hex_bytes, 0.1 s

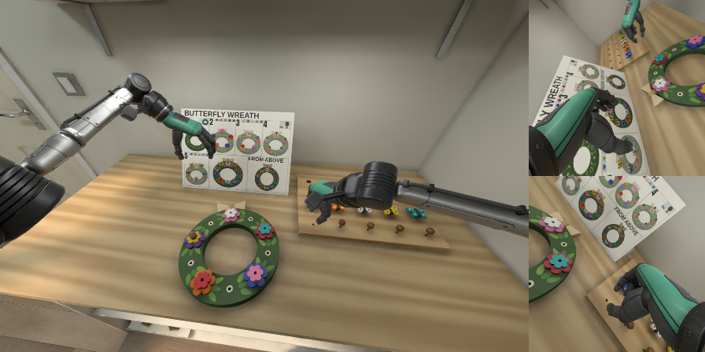R 139 390 314, -1 100 1, -27 -1 96, 15, tips 15 26 124, 15 67 125, 6 43 74, -10 40 66, -21 39 60. L -223 304 484, 0 100 0, -100 0 -9, 78, tips 15 0 124, 21 -93 125, 4 -93 125, -12 -93 122, -27 -91 108. Base. Head 3 32. Camera 481, 0 63 78, 100 1 0

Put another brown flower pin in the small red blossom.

6DE7CF8228007F982FD9F800800800800800800800800800800800800800800800800800800800800800303800800800800800800800800800800800800800800800800800800800800
